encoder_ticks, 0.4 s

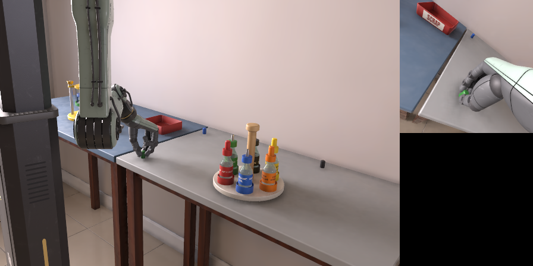R joints -60 -16 112 -31 -75 57, 333 263 26, 0 0 -100, 100 10 0, 5, tips 20 44 148, 31 68 150, 8 68 150, -13 49 77. Torso joints 744. Base. Camera -277 -937 561, 56 77 -32, 82 -58 4
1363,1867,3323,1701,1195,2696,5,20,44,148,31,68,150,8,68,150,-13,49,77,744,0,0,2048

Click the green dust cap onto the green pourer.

1366,1868,3343,1704,1179,2683,0,22,68,139,29,56,145,7,55,144,-13,49,73,744,0,0,2048
